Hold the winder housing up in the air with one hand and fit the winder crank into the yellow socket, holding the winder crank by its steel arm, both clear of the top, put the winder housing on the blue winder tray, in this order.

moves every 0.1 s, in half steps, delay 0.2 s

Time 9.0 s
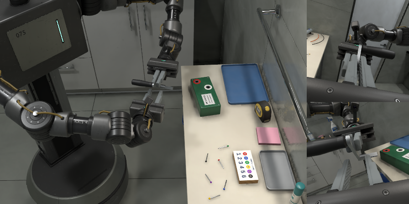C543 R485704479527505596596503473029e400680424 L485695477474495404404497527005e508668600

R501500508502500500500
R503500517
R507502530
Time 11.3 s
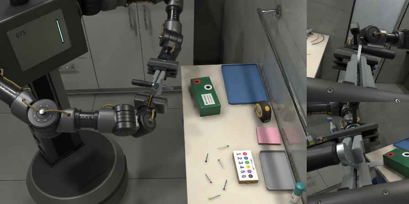C543 R488704490527505596596504473006e403683429 L485695477474495404404497527005e508668600

hold
hold
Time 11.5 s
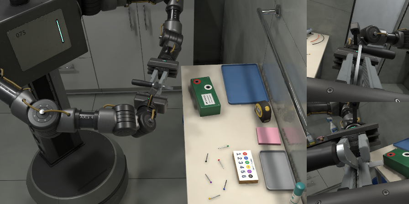C543 R488704490527505596596504473006e403683429 L485695477474495404404497527027e508668600

L501500506
L503500515
R500498500 L509502528502500500540
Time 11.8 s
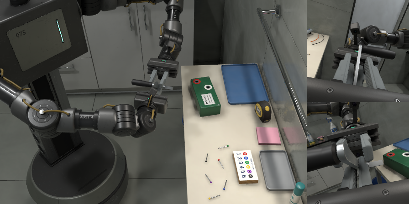C543 R488704490527505596596504473006e403683429 L485695477474495404404497527028e508668600

L519506540506498499540
L532512549513494498540
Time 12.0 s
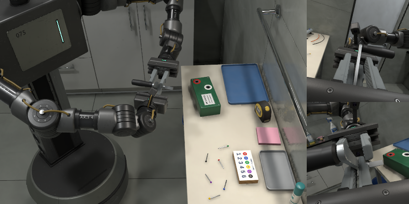C543 R488704490527504596596504473006e403683429 L486695479474495404404497526028e507667603

L544516551521492498540
R498500500498502500500 L552518546527490497540
